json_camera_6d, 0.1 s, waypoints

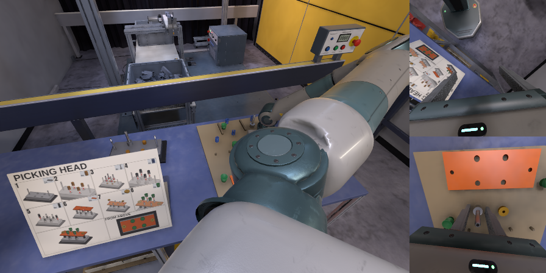R 243 102 887, 0 71 71, -100 3 -3, 44. L -467 261 238, 0 71 70, -46 62 -63, 128. Base. Head -62 45. Camera 720, 0 -71 -70
{"right": {"position": [0.243, 0.102, 0.887], "rotation": [0.046, 0.705, -0.708, -0.999, 0.035, -0.031], "gripper": 0.044}, "left": {"position": [-0.467, 0.261, 0.238], "rotation": [0.886, 0.326, -0.330, -0.463, 0.622, -0.631], "gripper": 0.128}, "base": [0.000, 0.000, 0.000], "head": [-1.089, 0.778]}

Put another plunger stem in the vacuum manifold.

{"right": {"position": [0.243, 0.099, 0.884], "rotation": [0.046, 0.705, -0.708, -0.999, 0.035, -0.031], "gripper": 0.000}, "left": {"position": [-0.468, 0.261, 0.239], "rotation": [0.886, 0.326, -0.329, -0.464, 0.623, -0.630], "gripper": 0.128}, "base": [0.000, 0.000, 0.001], "head": [-1.080, 0.779]}
